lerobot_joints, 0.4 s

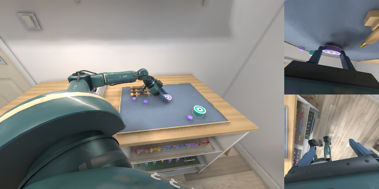R joints -15 136 41 93 -44 102 -148, 380 -295 1107, 0 0 -100, 0 -100 0, 110. L joints 50 76 -55 98 -68 48 -44, 512 323 811, 46 -58 -67, 77 63 -1, 56. Torso joints 244. Base. Head 49 37. Camera 87 66 1186, 53 60 -60, 75 -66 0
{"right_j1.pos": -15.1, "right_j2.pos": 135.8, "right_j3.pos": 41.3, "right_j4.pos": 93.4, "right_j5.pos": -43.9, "right_j6.pos": 101.9, "right_j7.pos": -148.3, "right_grip.pos": 100, "left_j1.pos": 49.7, "left_j2.pos": 76.0, "left_j3.pos": -54.9, "left_j4.pos": 98.5, "left_j5.pos": -68.2, "left_j6.pos": 48.1, "left_j7.pos": -43.5, "left_grip.pos": 51, "t1.pos": 243.7, "forward.pos": 0.0, "left.pos": 0.0, "turn_left.pos": 0.0, "pan.pos": 48.8, "tilt.pos": 37.0}

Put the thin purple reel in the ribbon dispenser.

{"right_j1.pos": -15.1, "right_j2.pos": 135.8, "right_j3.pos": 41.3, "right_j4.pos": 93.4, "right_j5.pos": -43.9, "right_j6.pos": 101.9, "right_j7.pos": -148.3, "right_grip.pos": 100, "left_j1.pos": 57.6, "left_j2.pos": 83.3, "left_j3.pos": -52.2, "left_j4.pos": 104.2, "left_j5.pos": -74.5, "left_j6.pos": 64.4, "left_j7.pos": -31.7, "left_grip.pos": 42, "t1.pos": 243.8, "forward.pos": -0.1, "left.pos": -0.1, "turn_left.pos": 0.0, "pan.pos": 48.8, "tilt.pos": 37.0}
